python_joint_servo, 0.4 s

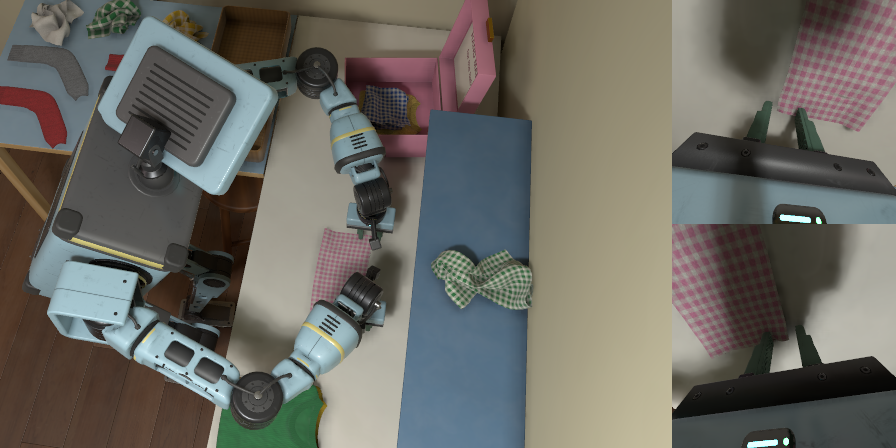R joints 110 27 -91 88 82 -84 -28, 549 -119 801, 0 0 -100, 100 0 0, 33. L joints 123 24 -109 88 92 -73 -27, 548 115 802, 1 1 -100, -100 1 -1, 33. Torso joints 366. Base. Camera 578 -639 2399, -7 43 -90, 99 13 -1
right.servo_j([1.924, 0.464, -1.584, 1.530, 1.426, -1.475, -0.495])
right.gripper.move(0.033)
left.servo_j([2.140, 0.419, -1.898, 1.537, 1.612, -1.266, -0.478])
left.gripper.move(0.033)
torso.move(0.366)
base.move(0.000, 0.000, 0.000)

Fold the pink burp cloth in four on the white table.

right.servo_j([1.921, 0.449, -1.582, 1.487, 1.427, -1.471, -0.523])
left.servo_j([2.135, 0.403, -1.902, 1.494, 1.623, -1.263, -0.506])
